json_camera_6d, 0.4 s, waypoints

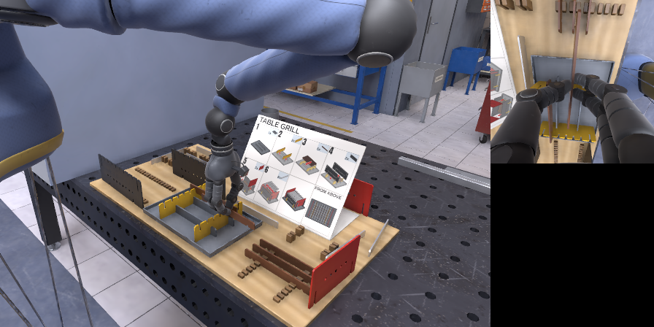R -56 123 1113, 3 87 48, -68 38 -63, 0, tips 0 -11 176, 15 10 178, -15 9 178. Base. Camera 725, 2 -90 -44
{"arm": {"position": [-0.056, 0.123, 1.113], "rotation": [0.734, 0.307, -0.606, -0.678, 0.375, -0.632], "gripper": 0.000, "thumb": [0.000, -0.011, 0.176], "index": [0.015, 0.010, 0.178], "middle": [-0.015, 0.009, 0.178]}, "base": [0.000, 0.000, 0.000]}

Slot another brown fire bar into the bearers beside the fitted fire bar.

{"arm": {"position": [-0.107, 0.083, 1.183], "rotation": [0.734, 0.306, -0.606, -0.678, 0.368, -0.636], "gripper": 0.000, "thumb": [0.000, -0.001, 0.171], "index": [0.015, 0.001, 0.175], "middle": [-0.015, -0.001, 0.174]}, "base": [0.000, 0.000, 0.000]}
